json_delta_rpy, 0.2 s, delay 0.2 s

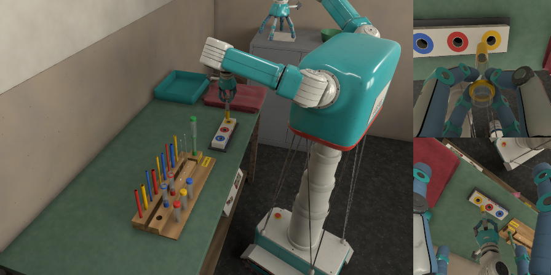R 359 -110 477, 0 0 -100, -19 98 0, 126, tips 0 -73 123, 72 0 123, 0 72 123, -72 0 123. L 475 79 193, 4 -13 -99, 90 -42 9, 13, tips 0 13 122, 13 0 122, 0 -13 122, -13 0 122. Base. Camera -255 1132 903, 51 -63 -59, -78 -63 -1

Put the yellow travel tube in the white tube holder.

{"left": {"position": {"x": 1.3, "y": -3.4, "z": -2.7}, "grip": 0.00}}
